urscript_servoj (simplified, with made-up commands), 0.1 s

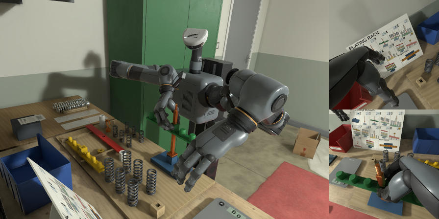R joints 96 31 -68 123 64 -72 130, 380 233 1113, -22 58 -79, 97 7 -22, 22, tips 17 27 123, 25 64 125, 6 67 124, -14 43 56. L joints 35 88 -1 79 98 -84 6, 561 530 1173, 0 -26 -97, -100 1 0, 96, tips 17 13 122, 29 -106 123, 6 -107 125, -18 -107 121. Torso joints 622. Camera 898 806 1486, -59 -72 -38, -79 61 6
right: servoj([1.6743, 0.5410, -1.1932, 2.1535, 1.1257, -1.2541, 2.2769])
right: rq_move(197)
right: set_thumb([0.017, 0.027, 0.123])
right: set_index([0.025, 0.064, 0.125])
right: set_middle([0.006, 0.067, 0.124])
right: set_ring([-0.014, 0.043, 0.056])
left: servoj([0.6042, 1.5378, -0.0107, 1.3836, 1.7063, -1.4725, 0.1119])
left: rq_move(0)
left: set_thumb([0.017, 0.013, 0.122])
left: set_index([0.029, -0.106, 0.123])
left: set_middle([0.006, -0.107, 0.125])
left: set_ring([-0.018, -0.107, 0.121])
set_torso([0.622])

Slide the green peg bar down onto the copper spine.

right: servoj([1.6168, 0.5315, -1.2602, 2.1693, 1.0296, -1.2201, 2.2930])
right: rq_move(237)
right: set_thumb([0.021, 0.057, 0.112])
right: set_index([0.024, 0.046, 0.119])
right: set_middle([0.006, 0.052, 0.118])
right: set_ring([-0.013, 0.043, 0.056])
left: servoj([0.6035, 1.5380, -0.0101, 1.3846, 1.7064, -1.4722, 0.1126])
